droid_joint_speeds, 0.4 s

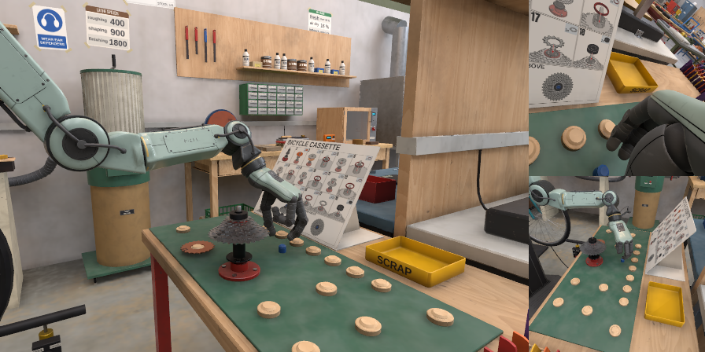R joints -20 29 67 -31 -75 57, 725 143 55, -1 0 -100, 82 -57 -1, 32, tips 19 31 148, 31 82 150, 8 82 150, -13 48 79. Torso joints 780. Base. Camera 456 -625 340, 27 95 -18, 96 -28 0

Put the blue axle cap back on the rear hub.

[0.00, 0.00, -0.10, -0.01, 0.08, 0.05, 0.72, 0.000, 0.000, 0.000, 0.000, 0.000, 0.000, 0.000, 0.000, 0.000, 0.000, 0.000, 0.000, 0.000, 0.000, 0.000, 0.000]
